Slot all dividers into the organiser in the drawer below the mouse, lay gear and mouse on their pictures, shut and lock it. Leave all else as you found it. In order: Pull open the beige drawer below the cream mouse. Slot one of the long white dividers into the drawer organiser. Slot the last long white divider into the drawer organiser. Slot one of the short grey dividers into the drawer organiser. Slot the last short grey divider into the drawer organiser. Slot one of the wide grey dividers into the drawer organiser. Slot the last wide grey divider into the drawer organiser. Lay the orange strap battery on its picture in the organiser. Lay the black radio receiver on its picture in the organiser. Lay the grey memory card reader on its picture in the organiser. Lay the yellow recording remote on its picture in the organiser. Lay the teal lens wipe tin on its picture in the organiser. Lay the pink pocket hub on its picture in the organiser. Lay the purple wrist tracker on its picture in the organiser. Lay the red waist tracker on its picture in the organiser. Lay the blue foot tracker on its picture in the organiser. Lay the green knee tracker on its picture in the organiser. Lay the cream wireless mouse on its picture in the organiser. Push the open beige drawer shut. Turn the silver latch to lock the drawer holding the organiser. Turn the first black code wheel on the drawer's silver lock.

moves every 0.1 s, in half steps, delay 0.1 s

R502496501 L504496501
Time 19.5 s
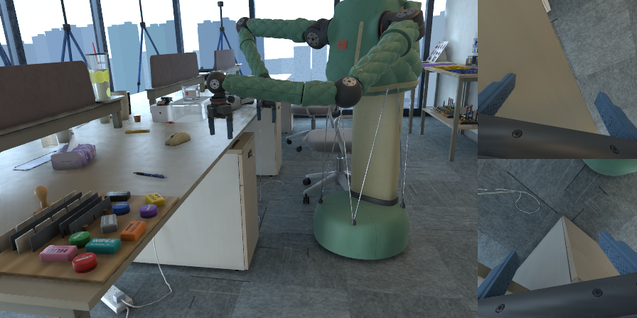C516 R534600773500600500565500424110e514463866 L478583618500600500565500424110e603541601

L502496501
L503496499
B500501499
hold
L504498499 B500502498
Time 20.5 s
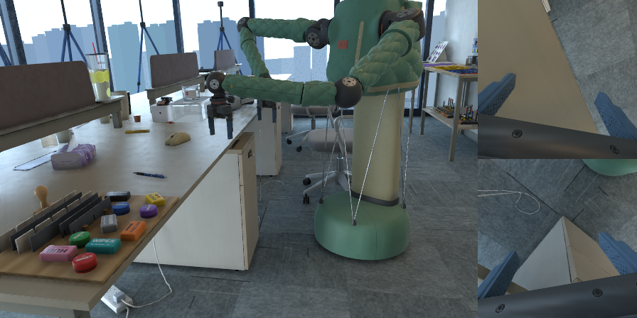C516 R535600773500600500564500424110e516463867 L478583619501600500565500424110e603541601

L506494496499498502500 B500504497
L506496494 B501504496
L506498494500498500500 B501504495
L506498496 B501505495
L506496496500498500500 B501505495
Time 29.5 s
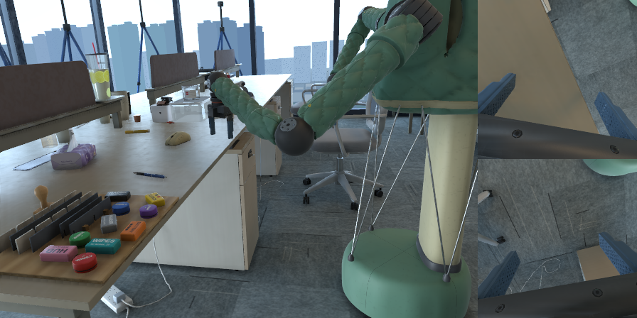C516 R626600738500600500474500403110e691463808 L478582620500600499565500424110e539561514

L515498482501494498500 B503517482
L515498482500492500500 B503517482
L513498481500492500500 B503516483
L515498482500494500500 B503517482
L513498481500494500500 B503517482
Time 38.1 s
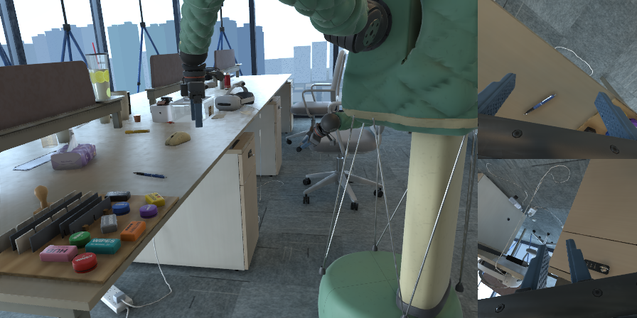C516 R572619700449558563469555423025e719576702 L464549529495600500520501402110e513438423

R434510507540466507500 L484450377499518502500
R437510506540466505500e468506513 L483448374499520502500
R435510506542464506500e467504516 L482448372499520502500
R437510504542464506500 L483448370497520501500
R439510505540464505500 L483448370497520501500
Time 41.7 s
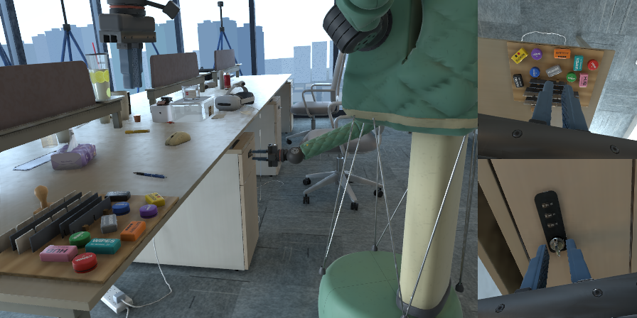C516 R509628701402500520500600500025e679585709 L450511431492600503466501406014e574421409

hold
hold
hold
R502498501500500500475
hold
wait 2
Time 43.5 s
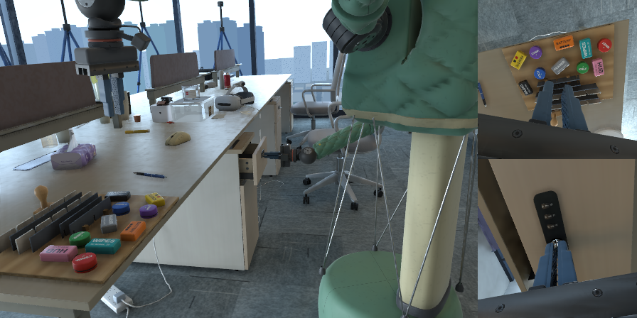C516 R529629697402500520500600500004e695579711 L436526434495600505437501422014e557432406

R618498476 L444560515498540499500
R618498476 L447560514496540499500
R618498476 L447558514496540501500
R618498476 L447558514497540501500
R615498477e563446506 L447556514498538499500
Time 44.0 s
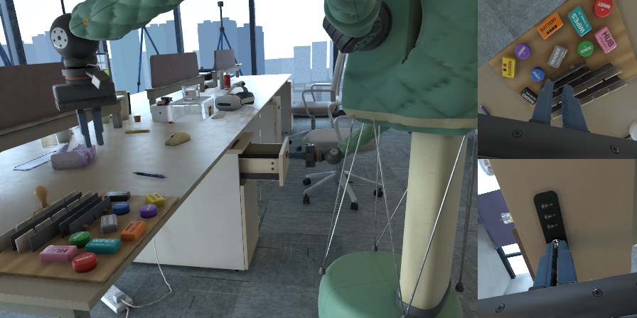C516 R562628690402500520500600500004e721564712 L420544439498600504412500453014e534447408

R611498478e556446508 L445558513498538499500
R593498481 L445560513496540501500
R573498484 L445560513497540501500
R557498487 L444558515497540501500
R546498490 L445558513497540501500
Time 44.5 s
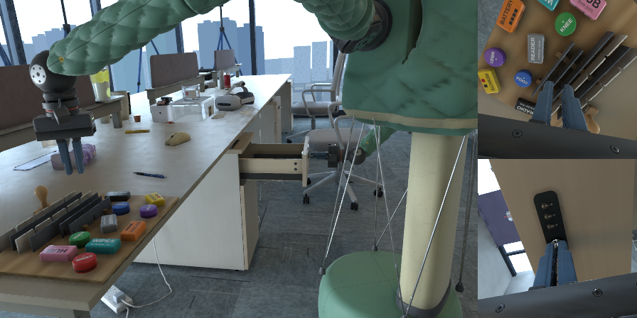C516 R584628685402500520500600500004e732555713 L407559442500600503402501483014e521458412

R527498494 L447558514496540501500
R513498498 L449556513496538501500
L461540510497528501500
L475524506499520502500
L489508503
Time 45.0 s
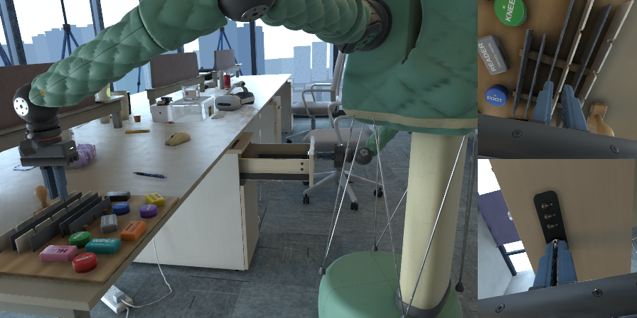C516 R590629684402500520500600500004e735551713 L392574445501600500401501517014e505471419

hold
hold
hold
L501518503499500502500
L501538504
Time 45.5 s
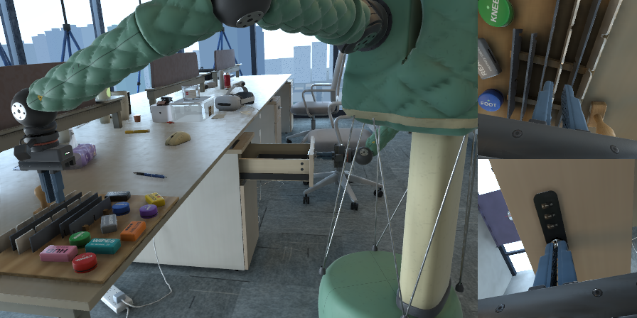C516 R590629684402500520500600500004e735552713 L391575445500600500402500520014e504472420

L503544503
L502536501
L504520499
hold
hold
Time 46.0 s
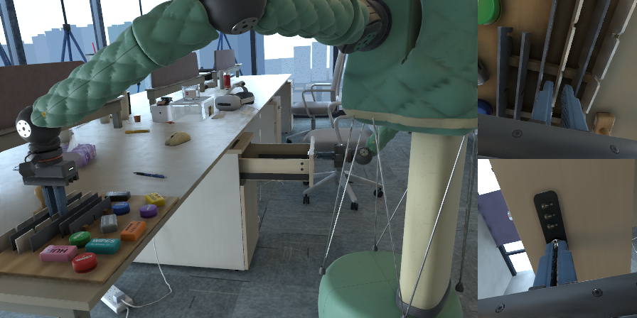C516 R590629684402500520500600500004e735552713 L391585446500600500402500520014e502474421

hold
L502496501500500500486
hold
hold
hold
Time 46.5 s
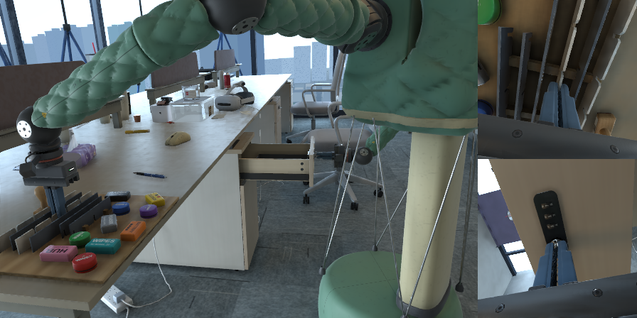C516 R590629684402500520500600500004e735552713 L391585446500600500402500520002e502474421

L502492501
L502474501
L505450504
L520424522499494502500
L540410545497488501500
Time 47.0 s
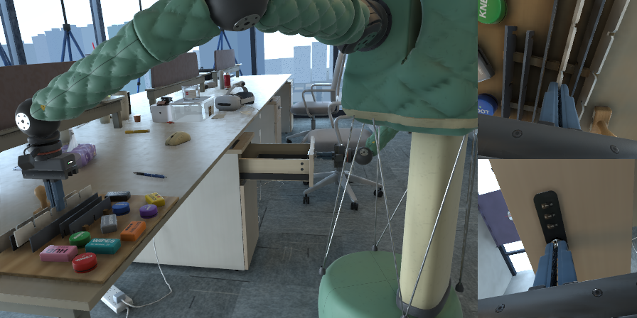C516 R590629684402500520500600500004e735552713 L392577448500600500402500518002e505471419

L563422576498482499500e537470479
L581450599498480499500e531476483
L588472610498478499500e523480489
L591480613498478499500e515486492
L592486615499478497500
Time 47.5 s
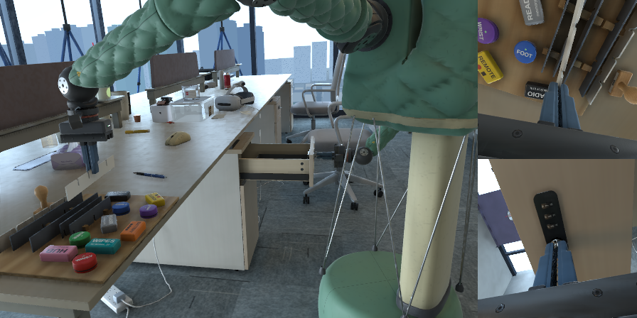C516 R590629684402500520500600500004e735552713 L411565472499600497400499501002e514463415

L590488615501478498500
L592492617501476498500
L592494615498476499500
L590496615498478499500
L590496615498478499500e470530515
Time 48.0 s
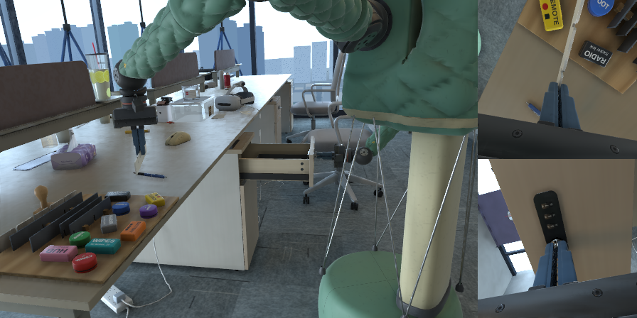C516 R590629684402500520500600500004e735552713 L434563501500600495402499480002e512462416

L589496612499478497500
L592498617499478497500
L588502614499478497500
L590502617498478499500
L586502613498478499500
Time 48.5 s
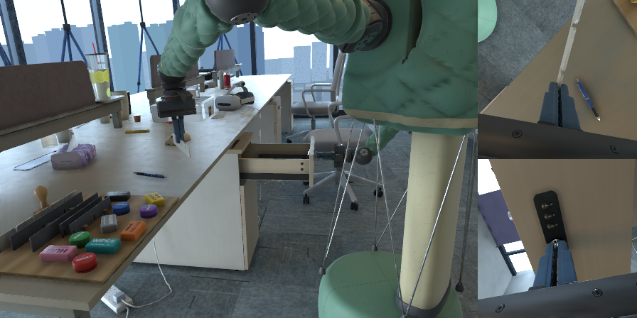C516 R590629684402500520500600500004e735552713 L456564530502600493408499462002e501473422

L590502617499478497500
L588504614499478497500
L588504616501478498500
L588506616500478500500
L588506616498478499500e421596604
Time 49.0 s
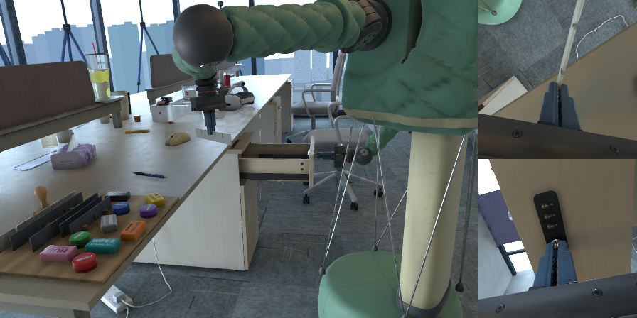C516 R590629684402500520500600500004e735552713 L479565560504600493417500444002e483493439

L589506618499478497500e421594621
L587506618499478497500
L590508617499476497500
L586508613498478499500
L587510618499478497500
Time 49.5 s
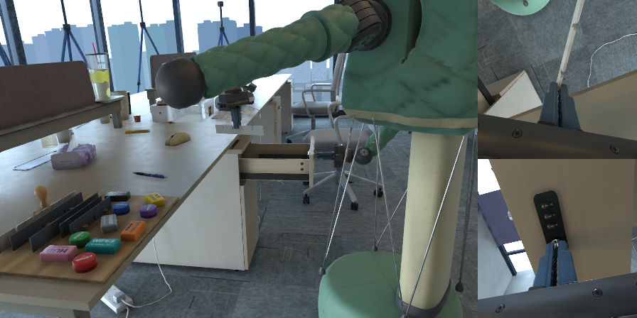C516 R590629684402500520500600500004e735552713 L501568590507599492430500429002e466518472

L587510618501478498500
L587510618501476498500e477576663
L586512615501476498500
L584512615499478497500
L582512614499478497500e502540657
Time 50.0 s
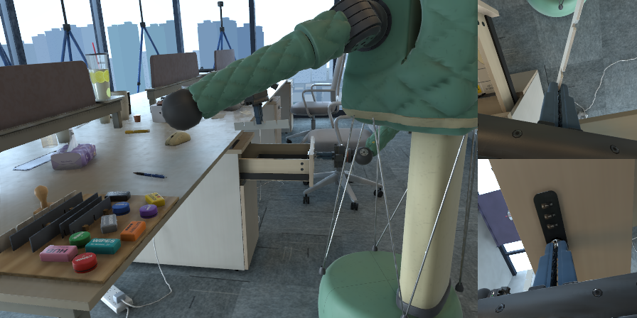C516 R590629684402500520500600500004e735552713 L520571617510599493444500417002e461534506

L583514617501478498500e502518657
L581514616501478498500e513520650
L583516617501478498500e531538647
L583516617501478498500e543542643
L580518613501478498500e549538630
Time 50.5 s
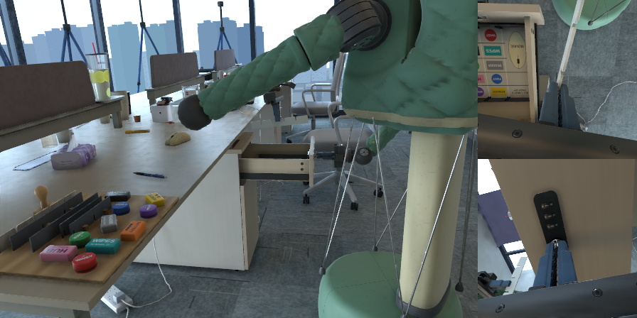C516 R590629684402500520500600500004e735552713 L542575648513599494461499408002e464543546

L580520613501478498500
L569518601503480499500
L560516585503482499500
L541512560503488499500
L524508535501492498500
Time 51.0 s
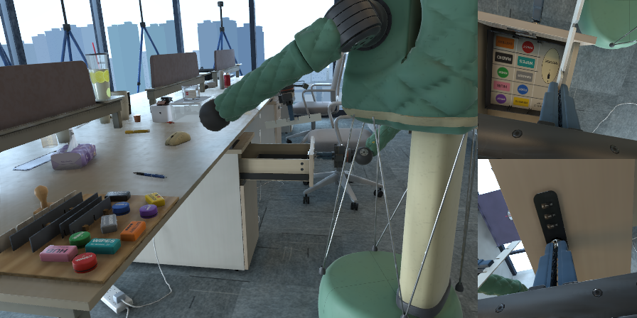C516 R590629684402500520500600500004e735552713 L561581675515599496479499402002e479553579

L508504515
hold
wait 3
L499496497
L497496495
L498498493
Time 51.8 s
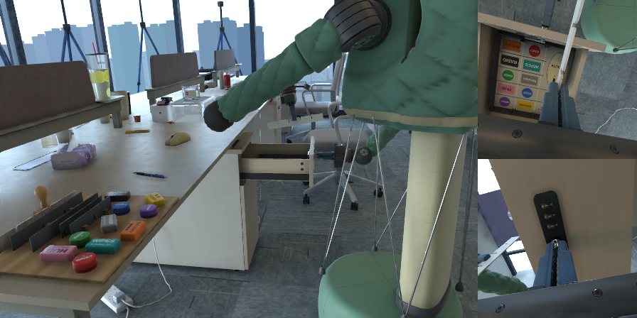C516 R590629684402500520500600500004e735552713 L562582678516599497480500402002e481553580

hold
hold
L501496498
L499498497
L491512501501500503500
L482534504503500505500
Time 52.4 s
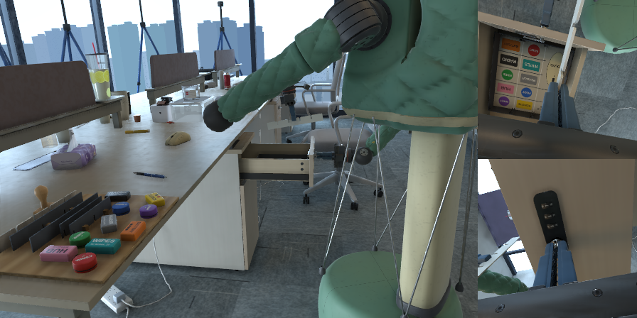C516 R590629684402500520500600500004e735551713 L561582677516599497480500402002e480553580

L463562502501500509500e495506484
L444584496503500511500e489508469
L430594495504500514500e489510463
L428592501504500514500e492510466
L451586528504500514500e509512503
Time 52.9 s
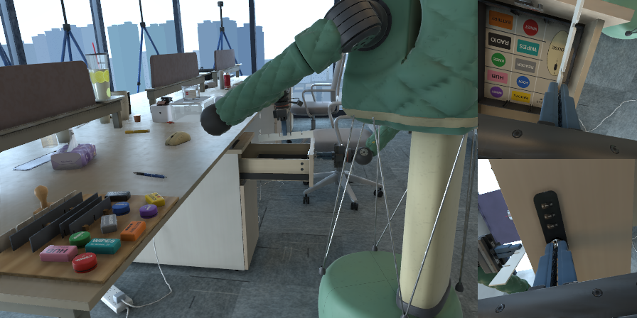C516 R590629684402500520500600500004e735552713 L549601678507600498480500402002e478555573

L478582558504500514500e528516541
L502584564504500514500e540522556
L509584549504500512500e542524546
L509570524504500508500
L506544508
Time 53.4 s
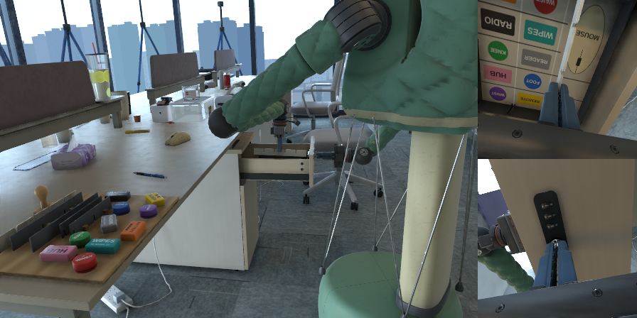C516 R590629684402500520500600500004e735551713 L545625690495600501480500402002e486561580

L503522499
hold
hold
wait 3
L502496501
hold
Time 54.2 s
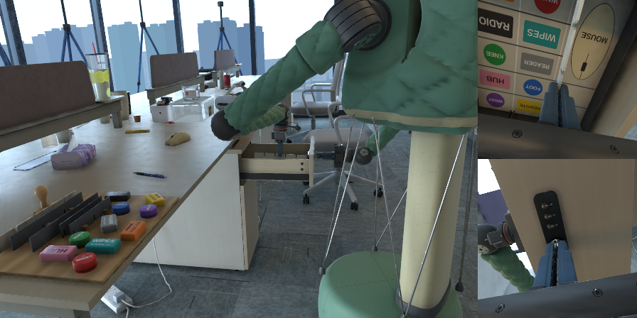C516 R590629684402500520500600500004e735552713 L545629690495600501480500402002e487562580

hold
hold
L501504498
L500510500
L500512500
L501508498
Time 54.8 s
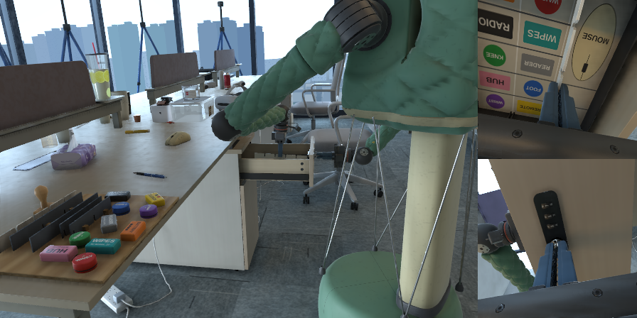C516 R590629684402500520500600500004e735552713 L545630691495600501480500402002e487563580

L501510496
L501510496
L503506497
L505502497
L505500497498500499500
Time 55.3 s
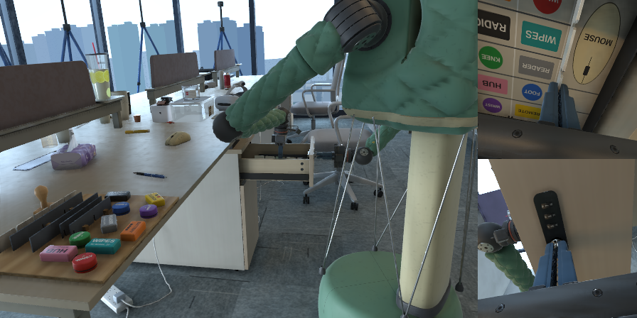C516 R590629684402500520500600500004e735552713 L546633691495600501480500402002e488564580

L505502497499500497500
L503506499499500496500
L499512497498500493500
L499520497498500493500
L498524499e506506502
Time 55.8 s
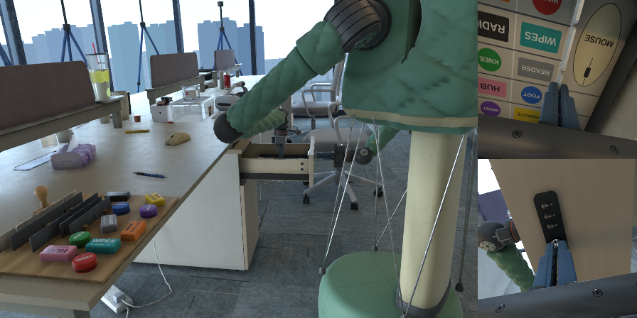C516 R590629684402500520500600500004e735551713 L546635691499600500480499402002e490566579

L498528499
L498526499
L501518498
hold
hold
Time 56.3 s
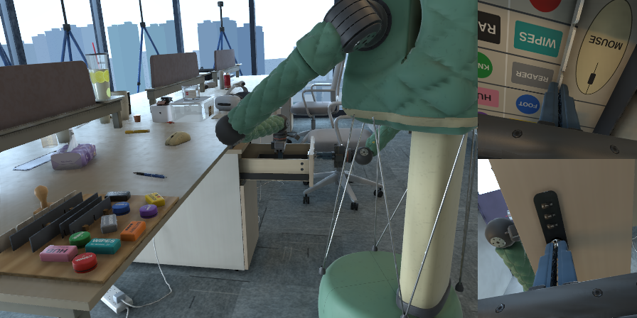C516 R590629684402500520500600500004e735552713 L546641691500600500480500402002e491567579

L499500497500500500512
hold
hold
L501496498
L501492498
L501476498
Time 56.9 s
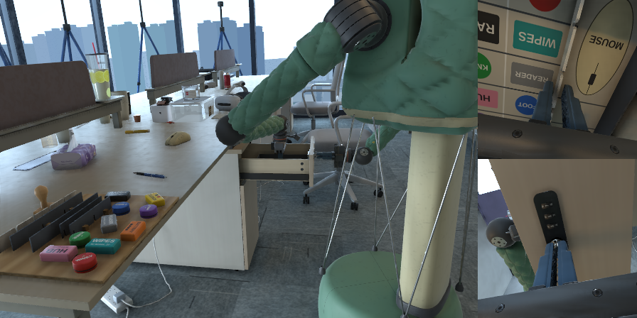C516 R590629684402500520500600500004e735552713 L546642691500600499480499402014e491567579

L497454495
L491420478500506500500e468468489
L479396455500512500500e448454472
L466392425500518500500e434448444
L453408400500520500500e432452418
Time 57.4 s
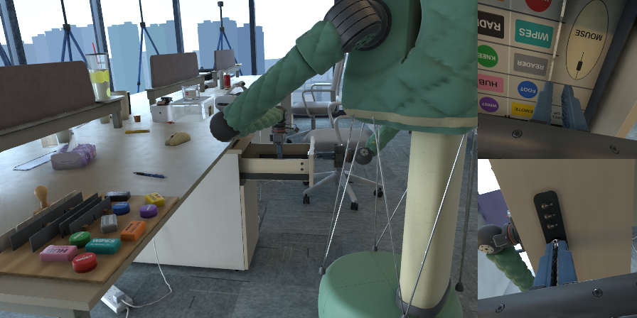C516 R590629684402500520500600500004e735552713 L543625685500600500475500403014e481559572

L445422387500522500500e434452402
L443428382498522499500e436448394
L441434379498522499500e441446385
L439440378498522499500e450444380
L436442377498522499500e454440373
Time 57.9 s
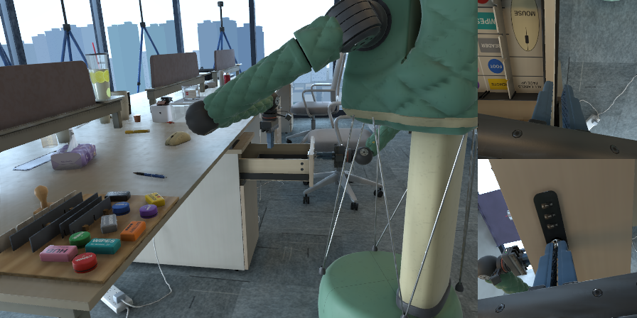C516 R590629684402500520500600500004e735551713 L529606656500600500457500410014e465545544

L434444375498522499500e462438367
L434450377498520499500e472438364
L430452375498520499500e479432356
L428454375500522500500e490430353
L432456376500522500500e502430355
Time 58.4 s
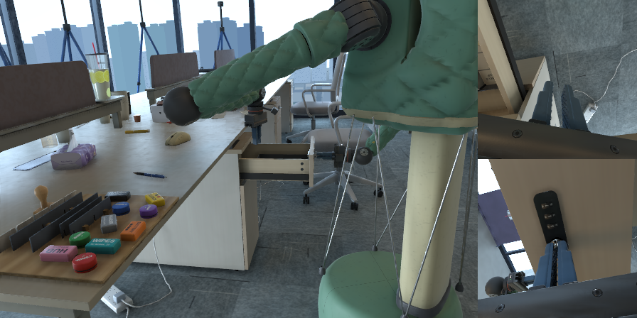C516 R590629684402500520500600500004e735551713 L511593625500600500441500420014e458528507

L429458377498522499500e512428356
L426460374498522499500e523424350
L425464378500520500500e534426353
L425466378500520500500e545426361
L423466377498522499500e553428366
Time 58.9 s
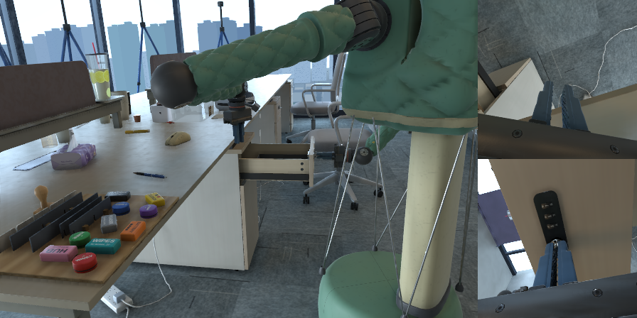C516 R590629684402500520500600500004e735551713 L492583594500600500426500432014e466508468

L426468380498522499500e560432379
L423470377498522499500e567430383
L421472378499522502500e571434395
L422474381499520502500
L420476380500520500500
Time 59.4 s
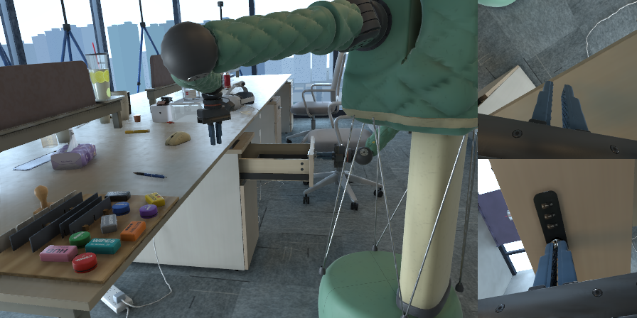C516 R590629684402500520500600500004e735551713 L472576563500600500415500448014e484490438

L418478380500522500500
L419480382499522502500
L417480382499522502500e563460445
L419482384500522500500e554472457
L413484382498522499500e545478467
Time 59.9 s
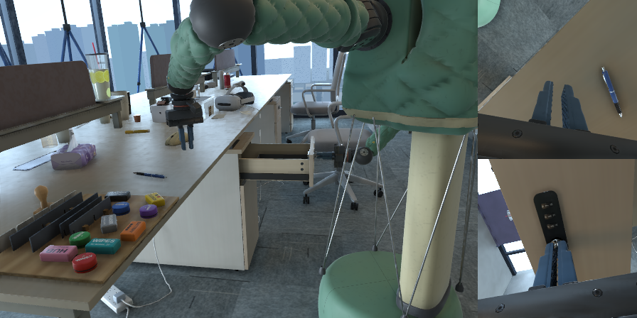C516 R590629684402500520500600500004e735552713 L451572532500600500406500465014e502478421

L416488385497520501500e535480476
L414490387499520502500e530484480
L414492387499522502500
L413492389499522502500
L411496388499522502500
